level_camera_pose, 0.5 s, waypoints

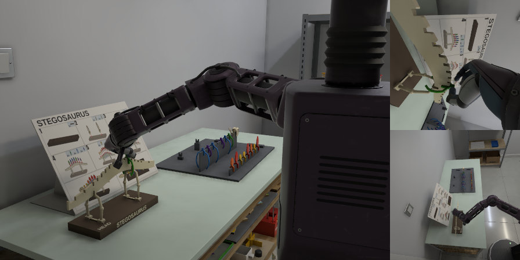R -198 309 1037, 33 64 69, -86 -9 50, 10, tips 14 24 90, 15 55 92, 5 37 62, -8 34 55, -18 33 48. Base. Camera 474, 0 22 98, 100 0 0
R451577509533564569414491550010t500500500i500500500m500500500r500500500l500500500 B500500500

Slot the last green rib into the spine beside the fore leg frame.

R451565509533564569414491550010m500500501r500500501l500500501
